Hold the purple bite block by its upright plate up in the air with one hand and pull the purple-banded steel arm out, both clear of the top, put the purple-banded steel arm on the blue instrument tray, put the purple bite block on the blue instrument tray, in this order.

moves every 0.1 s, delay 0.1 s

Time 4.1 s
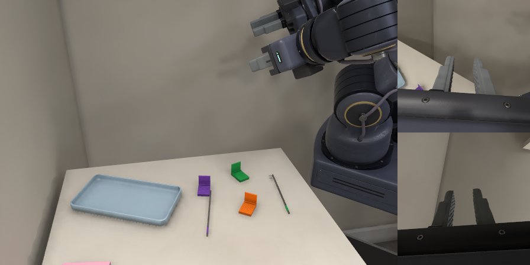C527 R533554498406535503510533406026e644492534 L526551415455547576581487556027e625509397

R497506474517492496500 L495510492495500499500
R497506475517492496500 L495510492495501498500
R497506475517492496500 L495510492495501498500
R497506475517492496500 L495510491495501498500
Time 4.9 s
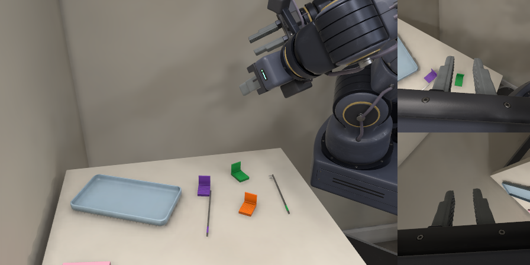C527 R531559477410544502533569435026e630491523 L522559408459558570582490556027e615505396

R496508477517491497500 L495510492495501498500
R496509478517491496500 L495509492495501498500
R495509478517490496500 L495509491495501498500e489498497
R495508478516490497500 L495509492495501498500
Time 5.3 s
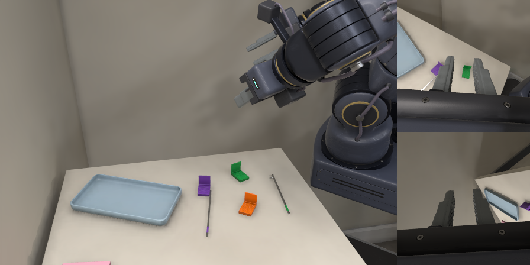C527 R529563466413549502545581463026e623492516 L519564404462565566583492555027e610503395

R495509478516490497500 L495510492495501498500
R495510479516490497500 L495510492495500499500
R494510480516490497500 L495510492495500499500
R494510481516490497500 L495509492495501498500
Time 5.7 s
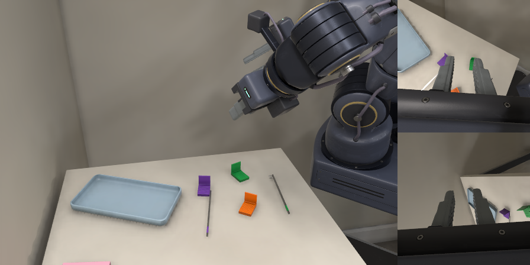C527 R526567457415552501552585490026e616494510 L517568400464570562583494555027e605502394

R494510480516489497500 L495510491495501498500
R493511480516489497500 L495510491495501498500
R493511481515489497500 L495509492495501498500
R493511482515489496500 L495509492495501498500
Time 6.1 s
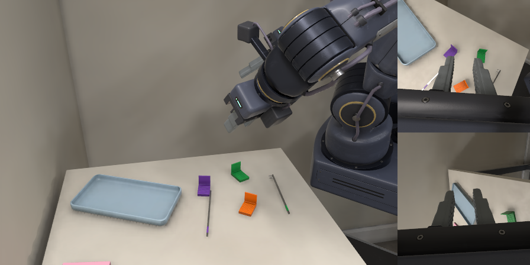C527 R523571449417555501555583514026e610497503 L515572396467574558584495554027e599500395

R493512483515489496500 L496509492495501499500
R492512482515489497500 L495509492495501499500
R492513482515488497500 L495509491495501498500
R492513483515488497500 L495510491495501498500
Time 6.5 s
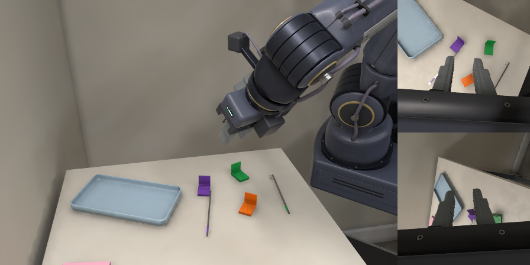C527 R520577440420559501554572544026e603501498 L512577392470580553585496553027e593498396

R492513484515488496500 L495510491495501498500
R492513484514488496500 L495509492496501499500
R491513485514488497500 L496509492496501499500
R491513485514488497500 L496509492495500498500
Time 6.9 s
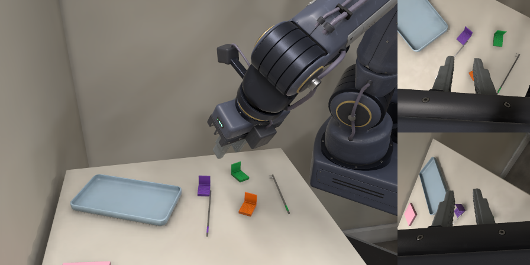C527 R516583433423564500547557567026e596506493 L509581388473584548586498552027e585497397

R492513484514488497500 L496508493495500498500e485499504
R492514484514487496500 L496507493496501499500
R492514484514487496500 L497506494496501499500
R491513485514488497500 L498505495497501499500
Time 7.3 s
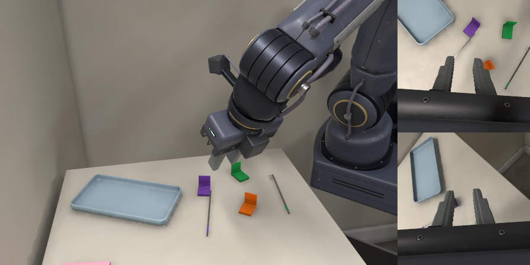C527 R512589426426568500536539585026e590513488 L507585385476587543586499551027e579497399

R491513485515488497500 L498505495497500499500
R492513484515488497500 L498504495497500499500
R492513485514488496500 L499504496
R492513485514488496500 L499503498498501500500
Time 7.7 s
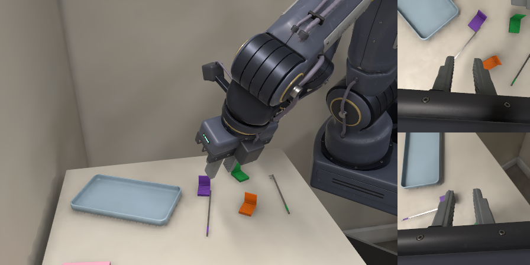C527 R508595420429571503522518596026e585521482 L506587382478589539586499551027e574496401

R492511487513489497500 L500502498
R495509490510491498500 L500501498498500499500
R497506493506494499500
R499503496503497500500 L501500500
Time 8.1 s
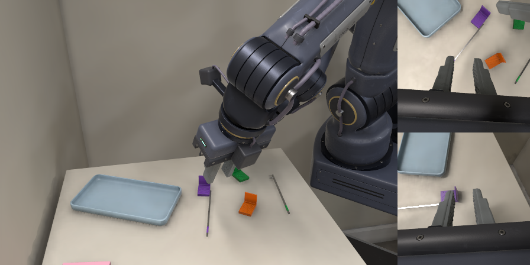C527 R505599415432573505509502600026e581529476 L505589381478590538586500550027e574497398

hold
hold
R501499501500500500500
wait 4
R501499501 L502498502
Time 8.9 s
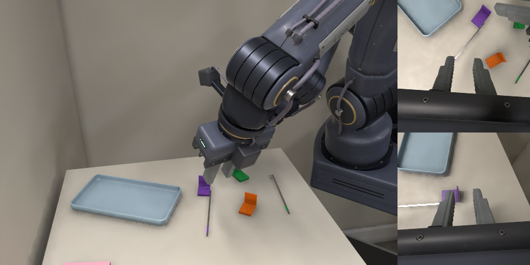C527 R505600414432573505506499600026e581531475 L505589381479590537586500550027e574497398

R501498501 L503497502
hold
hold
hold
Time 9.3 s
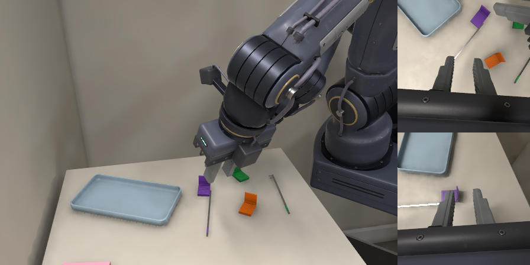C527 R505600414432573505507499600026e581531475 L506589381479590537586500550027e574497399

R498505496500500503500
R494511492500500506500
R490518492501501505500
R488520496500501503500
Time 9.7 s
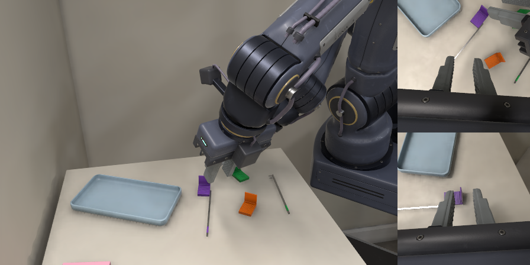C527 R503603412429570506507499600026e581533473 L506589381479590537586500550027e574497399

R489519500500500502500
R491515502
R495509501
hold
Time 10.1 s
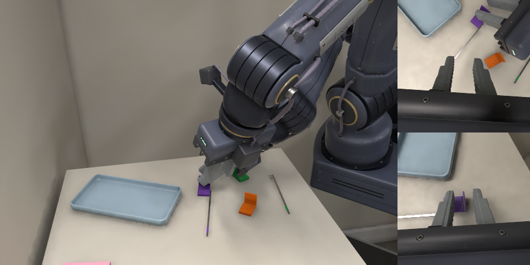C527 R498611411427568506507499600026e579540469 L506589381479590537586500550027e574497399

hold
R502499501500500500474
hold
hold
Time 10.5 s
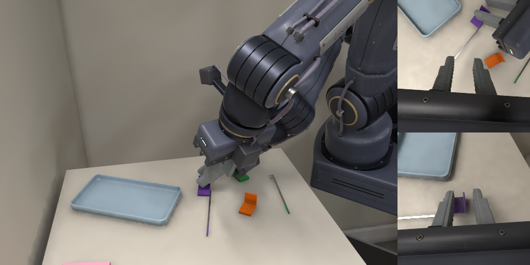C527 R498611411427568506507499600024e579541469 L506589381479590537586500550027e574497399

hold
hold
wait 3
R501491500e503497498 L500499503
R500482500e505492501 L499499504
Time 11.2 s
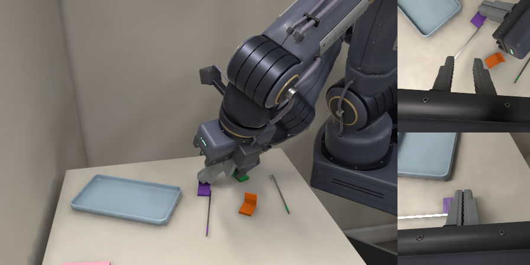C527 R498611411427568506507499600001e579541469 L506589381479590537586500550027e574497399

R498470500500497500500 L497499506
R494465501500494500500 L496499507
R489471501499489500500 L495499510
R484481500499485500500 L494498511499501500500
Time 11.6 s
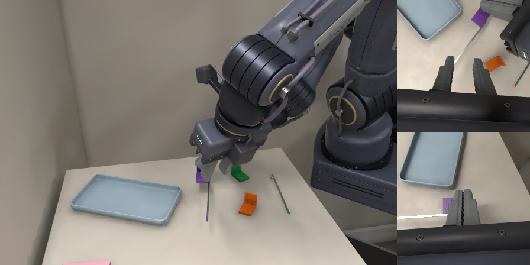C527 R497601411427568503503499600001e580536472 L504589383479590537586500550027e574497399

R482488500500483500500 L492498512
R481490499500482500500 L491499512
R482490499499482500500 L492499511
R482490499499482500500 L493499510
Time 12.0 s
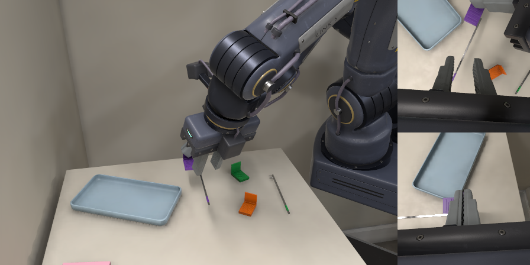C527 R490595411428569489483499599001e575534481 L501589387479591537587500549027e572497400

R484491500499483500500 L495499509
R486492500500485500500 L496499507
R489493500500489500500 L498498505
R494495500499493500500 L499498504
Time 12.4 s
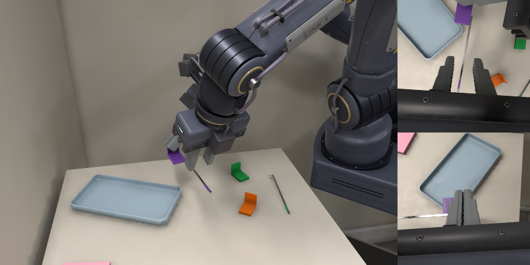C527 R482591410434569469457500590001e569539489 L497589391479591537587500549027e572497399

R498496500499496501500
R500498501
hold
hold
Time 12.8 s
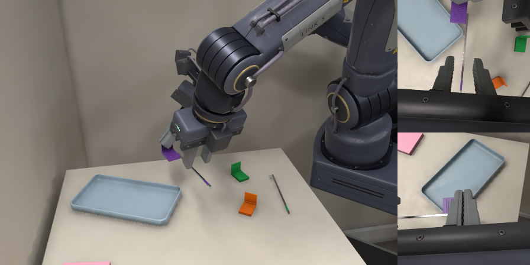C527 R480590410436568464451500587001e567541491 L496589392479591537587500549027e572497399

hold
hold
R502499500
hold
R502499500
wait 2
L500505503500501500500
L499512506
L498515508
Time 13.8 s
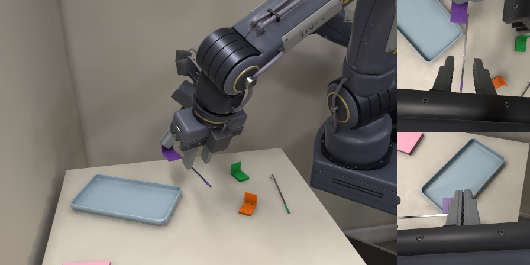C527 R480590410436568464451500587001e567541491 L496589392479591537587500549027e572498397

L498513507500500501500
L500508504
hold
hold
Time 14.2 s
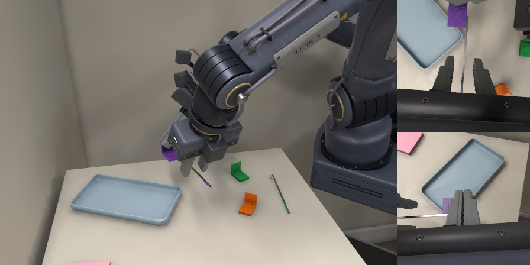C527 R480590410436568464451500587001e567541491 L495595395479590537587500549027e572501392

L501499501500501500474
hold
L501499500500500500500
L502498500
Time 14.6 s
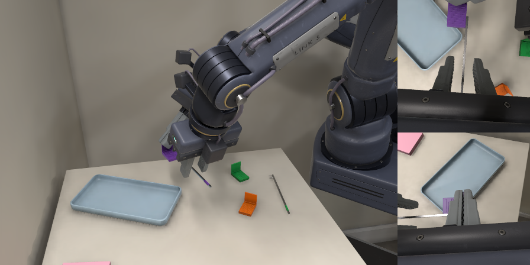C527 R480590410436568464451500587001e567541491 L495595395479590538588500548027e572501391

hold
hold
hold
hold
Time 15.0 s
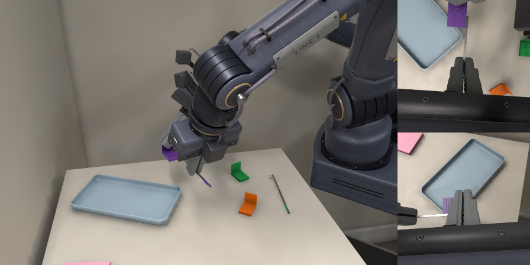C527 R480590410436568464451500587001e567541491 L495595395479590537588500548002e572501392

L502499501500501500500
L503499501500502500500
L505499502500503499500
L506499502501503499500
L506499503501503499500
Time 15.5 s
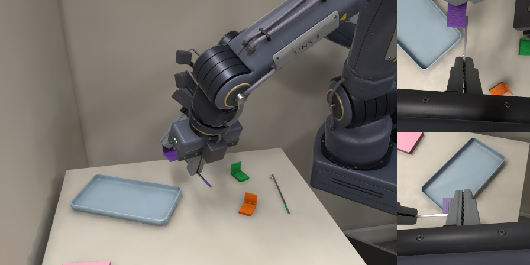C527 R480590410437569464451500587001e568541491 L495595395480591537588500547002e572501391

L507499504
L508499505
L508499505
L507499503
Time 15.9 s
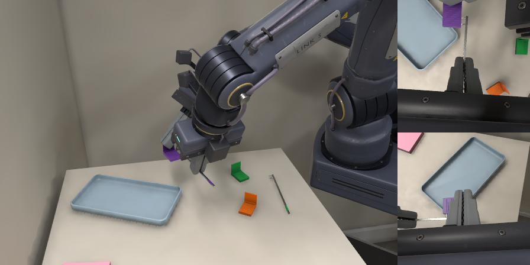C527 R480590410437569464451500587001e567541491 L497595396481590538589499545002e572500392

hold
hold
hold
R500499503 L506498494
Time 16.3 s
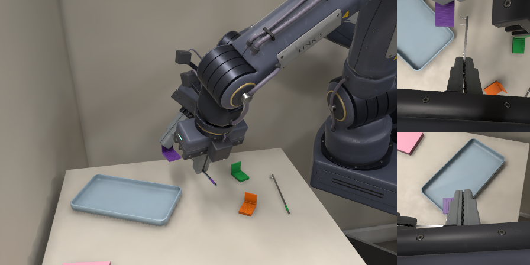C527 R480590410436568464451500587001e567541491 L498595396482590539589499545002e572500393

R499499507 L508499488500499500500
R497499512 L495503489501494501500
R495499514 L477509495502489502500
R493499515 L462513503503485503500
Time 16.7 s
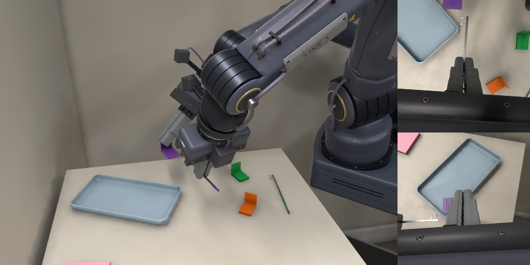C527 R479590413436568464451500587001e567541493 L497596393479590539587499550002e573501392

R495499514 L454513508502483503500
R497498512 L450513511502483504500
R498498509 L449513512502482504500
L452513511502483504500
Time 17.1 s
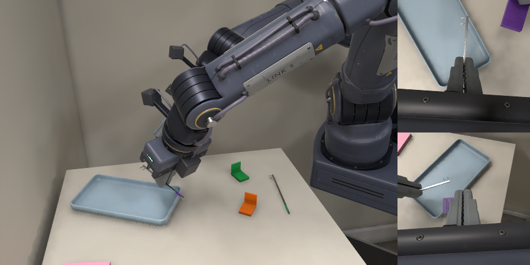C527 R476590419436568464451500587001e566541497 L477603396467587536573500568002e565509381

L457513509502484504500
L471517506502489503500
L485520503501494502500
L496516500
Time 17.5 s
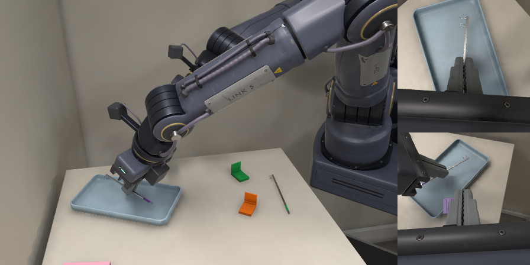C527 R476590419436568464451500587001e566541498 L462609399458585532560499580002e554517378

L500510500
L501504500
hold
L501500500
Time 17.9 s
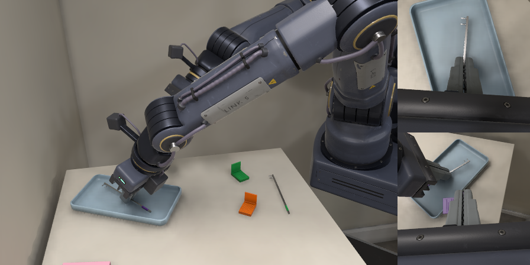C527 R476590419436568464451500587001e566541498 L461614399457585531558500581002e551519377

hold
hold
L501499500
L501499500500500500512
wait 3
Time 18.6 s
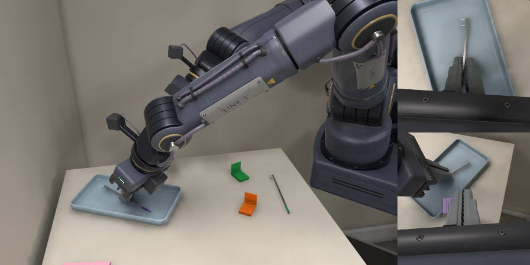C527 R476590419436568464451500587001e566541498 L461614399457585531558500581013e551519377

L502497500
L503491500
L504484498500500500540
L505475492500500500540
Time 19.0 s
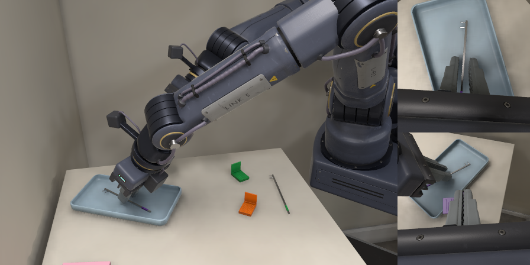C527 R476590419436568464451500587001e566541498 L461612399457585531558500581021e552519377

L505469485500500501540
L504465475500500501528
L502467469
L501470468
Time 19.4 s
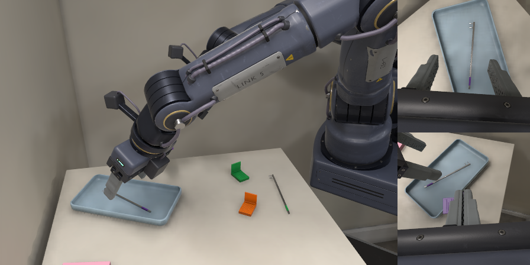C527 R476590419436568464451500587001e566541498 L463599391457585530558501581070e557514379

L501473471
L501480480
L501487487
L501493493
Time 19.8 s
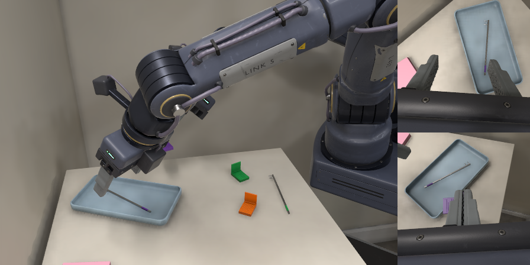C527 R476590419436568464451500587001e566541498 L463590380457585531558500581070e560513379

hold
hold
hold
R501504495500499500500
R500509487
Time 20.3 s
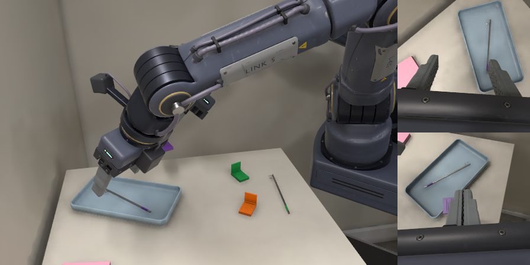C527 R476590419436568464451500587001e566541498 L463589379457585531558500581070e561513378

R500517477500498500500
R499521470500497500500
R499525467500497500500
R499526469500497501500
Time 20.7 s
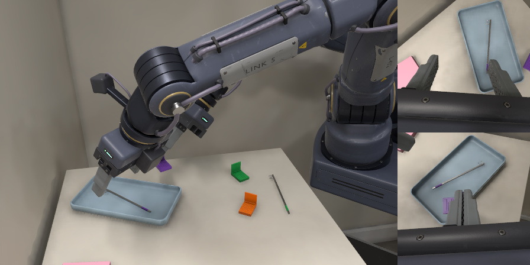C527 R475598409438569462448500585001e565548490 L463589379457585531558500581070e561513378

R500526479500498501500
R501523490 L502498500
R501516498
R501510501
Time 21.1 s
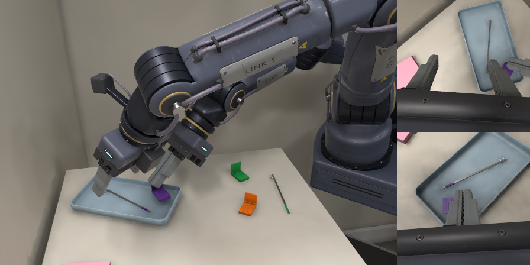C527 R474608401439568461446500584001e566560480 L463589379457585531558500581070e561513379

R502505501
hold
hold
R502499500500500500514
hold
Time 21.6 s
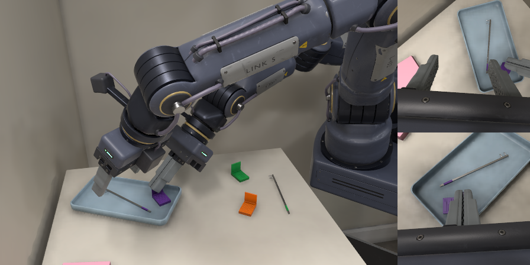C527 R474610401439568460446500584001e566561480 L463589379457585531558500581070e561513378

hold
hold
R502497501
R504491503
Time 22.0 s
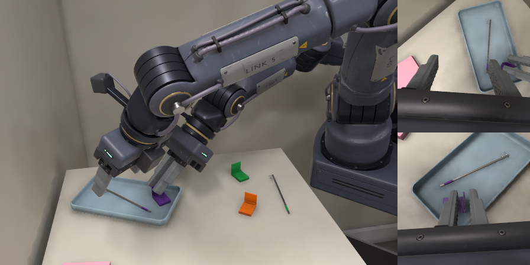C527 R474610401439568460446500584015e566561480 L463589379457585531558500581070e561513378

R507481505500500500540
R513469508500500500540e501469514
R520460512500500500540e503458521
R524457515500500500527e506455525
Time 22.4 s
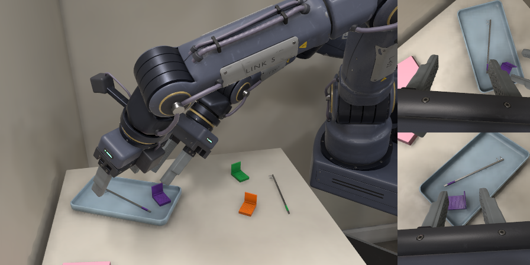C527 R478601403439568461446500584051e566554484 L463589379457585531558500581070e561513378

R524461515e508461523
R519469512 L501499500
R513479508
R507489504
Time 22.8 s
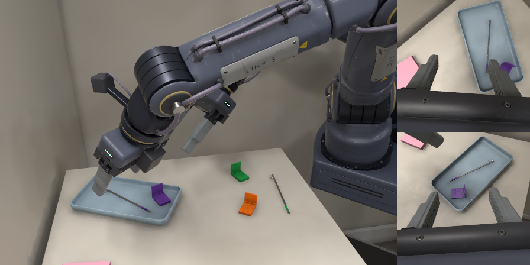C527 R486587409438568460446500584070e569537494 L463589379457585531558500581070e561513378

hold
R502499500
hold
hold
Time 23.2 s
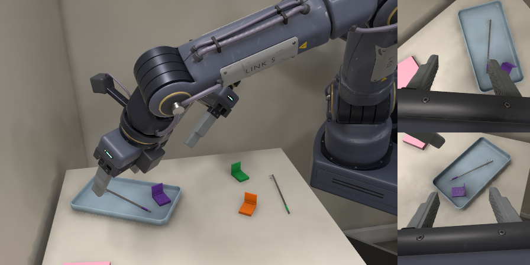C527 R487585410439568460446500584070e569535495 L463589379457585531558500581070e561513378

hold
hold
hold
hold
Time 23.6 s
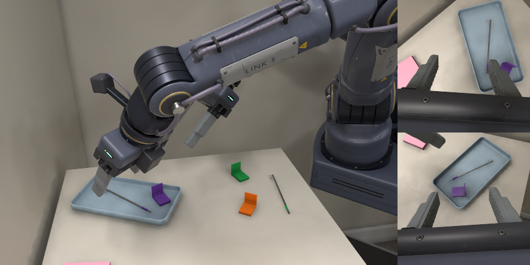C527 R487585409439568460446500584070e569535495 L463589379457585531558500581070e561513378

hold
hold
hold
hold
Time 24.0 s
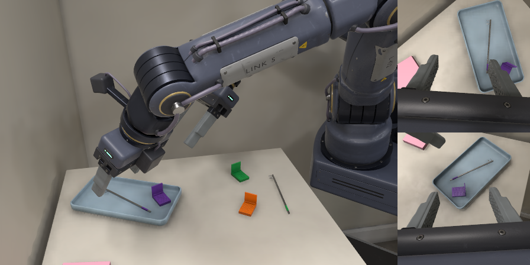C527 R487585409439568460446500584070e569535495 L463589379457585531558500581070e561513378

done
